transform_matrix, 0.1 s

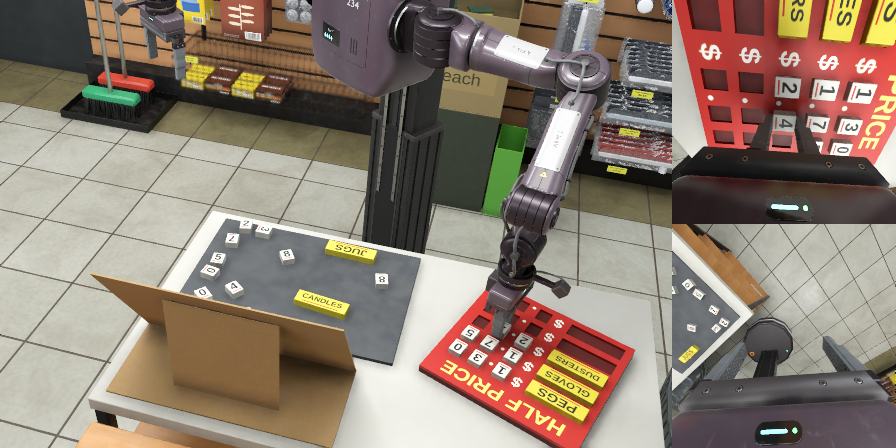R 463 -201 331, 0 0 -100, 0 -100 0, 110. L 214 616 38, -1 0 -100, 97 23 -1, 31. Base. Camera 1156 1171 1084, -52 -59 -62, -77 63 5
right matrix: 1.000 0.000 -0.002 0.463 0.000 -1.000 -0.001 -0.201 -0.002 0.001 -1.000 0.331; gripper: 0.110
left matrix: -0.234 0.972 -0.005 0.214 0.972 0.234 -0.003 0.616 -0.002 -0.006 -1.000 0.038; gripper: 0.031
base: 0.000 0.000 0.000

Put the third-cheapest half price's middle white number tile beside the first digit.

right matrix: 1.000 0.000 -0.001 0.462 0.000 -1.000 0.000 -0.202 -0.001 0.000 -1.000 0.331
left matrix: -0.234 0.972 -0.005 0.214 0.972 0.234 -0.003 0.616 -0.001 -0.005 -1.000 0.033; gripper: 0.021
